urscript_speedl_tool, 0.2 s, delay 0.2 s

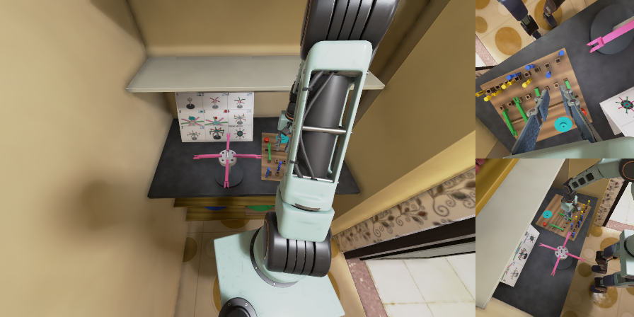R 214 582 511, -1 100 0, -97 -1 23, 28. Camera 753, 0 80 60, 100 0 0

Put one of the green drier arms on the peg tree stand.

speedl(in_tool([-0.094, -0.127, 0.139, 0.00, 0.00, 0.00]), a=5)
rq_move(203)
